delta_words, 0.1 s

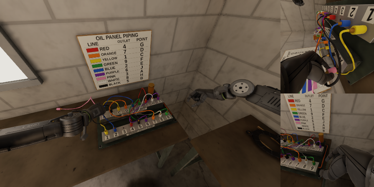R 264 391 360, -57 80 -20, -21 9 97, 16, tips 13 19 104, 13 59 105, 5 36 63, -8 33 56, -18 33 50. L -235 462 365, -38 65 66, -85 3 -52, 5, tips 15 -27 104, 13 -52 105, 6 -37 56, -8 -35 50, -18 -34 46. Base. Head 0 42. Camera 569, 0 67 74, 100 0 0

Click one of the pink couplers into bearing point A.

R right 0 open 1t500500500i500500500m500500499r500500500l500501501 L down 8 away 3 tipnear 1 tipleft 2 close 5t500497499i500504499m500500500r500500500l501500500 B500500500
